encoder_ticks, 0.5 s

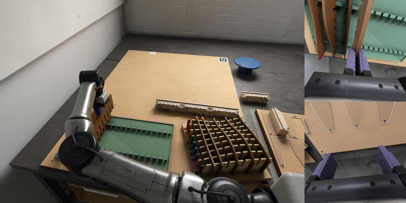R joints 82 76 -69 128 97 -102 52, 379 -360 220, 0 0 -100, 0 -100 0, 94. L joints 88 85 -80 69 -93 98 -15, 409 721 202, 1 0 -100, 1 -100 0, 6. Torso joints 242. Camera -130 357 756, 75 16 -64, 20 -98 -1
2984,2914,1263,3501,3150,890,2639,94,3053,3011,1140,2838,988,3159,1878,6,242

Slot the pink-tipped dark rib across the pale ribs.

2981,2915,1260,3502,3146,894,2639,94,3086,3007,1126,2833,983,3179,1876,0,245
